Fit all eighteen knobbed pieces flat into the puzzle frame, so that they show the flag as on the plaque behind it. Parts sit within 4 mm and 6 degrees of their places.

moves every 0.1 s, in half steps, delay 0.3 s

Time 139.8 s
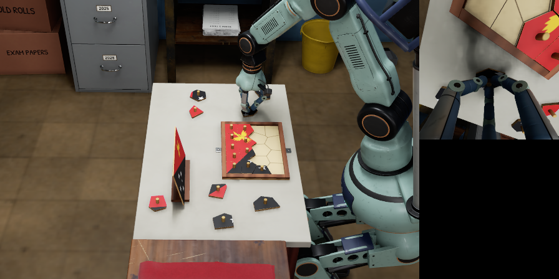C541 R538789622501600500400501496008t500488646i510506647m490506646e583665579

R500500500t500512492i484491489m516491489
R500488500t500511493
R501474497t500511494m514492491
R501462488501504502500i486492491
R503458477500512500500
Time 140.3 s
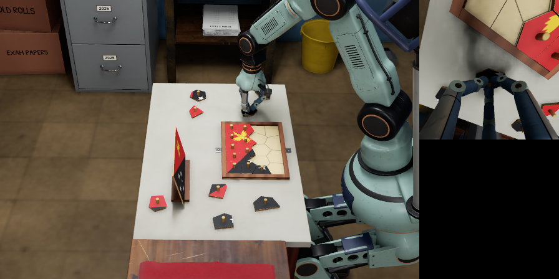C541 R538789622501600500400501496004t500490646i509505646m491505646e583665579

R504462456500522500500
R505470434500532500500
R508482411500542500500
R509494397498548501500
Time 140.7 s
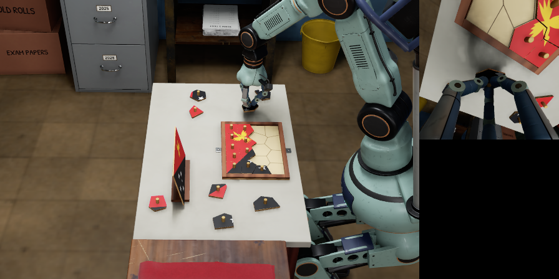C541 R538782620500600500400500500004t500490645i509505646m491505645e587662575

R510500390498552501500
R510502390497554499500
R510500390497554499500
R511500392498552501500
